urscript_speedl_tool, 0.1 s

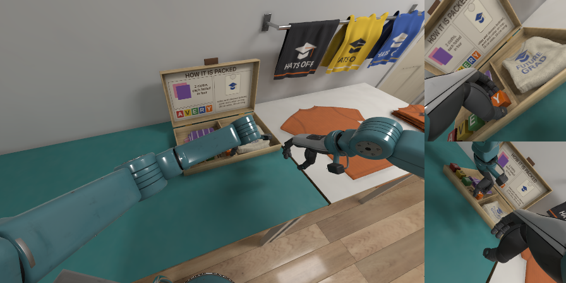R 271 430 317, 0 100 1, -48 -1 88, 37, tips 15 21 124, 21 73 125, 4 73 125. L 68 487 419, 0 100 0, 33 0 -94, 37, tips 15 -21 124, 21 -73 125, 4 -74 126. Base. Head 10 47. Camera 1327, 0 73 69, 100 0 0

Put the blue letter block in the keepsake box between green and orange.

speedl(in_tool([0.000, 0.000, 0.000, 0.00, 0.00, 0.00]), a=5) # right
rq_move(157) # right
set_thumb([0.000, 0.000, 0.000]) # right
set_index([0.000, 0.000, 0.000]) # right
set_middle([0.000, 0.000, 0.000]) # right
speedl(in_tool([0.000, 0.000, -0.040, 0.00, 0.00, 0.00]), a=5) # left
rq_move(150) # left
set_thumb([0.000, 0.000, 0.000]) # left
set_index([0.000, 0.000, 0.000]) # left
set_middle([0.000, 0.000, 0.000]) # left
set_base([0.000, 0.000, 0.00])
set_head([0.00, 0.00])
